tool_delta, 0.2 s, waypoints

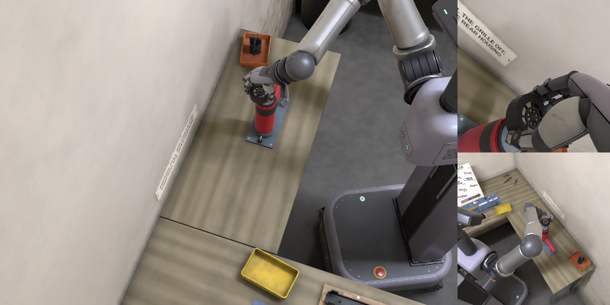R 51 1260 844, 0 100 0, -87 0 50, 49, tips 13 11 105, 18 72 107, 3 73 106, -11 70 102. Camera 1480, -2 88 47, 100 3 0

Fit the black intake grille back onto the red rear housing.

R484491506500500501485t499532491i500490500m501479496r500496499
